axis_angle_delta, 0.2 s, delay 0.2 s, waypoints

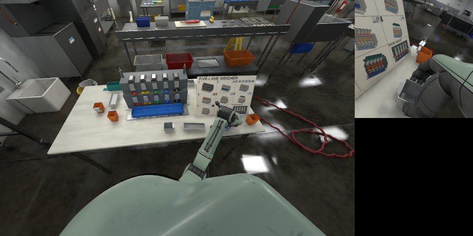R 260 -621 68, 23 -11 -97, -43 -90 0, 50, tips 20 21 148, 31 90 150, 8 90 150, -13 49 75. Base. Head -38 52. Camera 89 -47 747, 48 -38 -79, -62 -79 0

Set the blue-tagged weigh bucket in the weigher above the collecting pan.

position: 0.0 0.0 0.5; rotation: -0.07 -0.02 1.00 0.5; gripper: 3.6; thumb: 0.1 1.6 -0.2; index: -0.1 -0.9 -0.1; middle: 0.0 -0.8 -0.2; ring: 0.0 0.1 -0.4
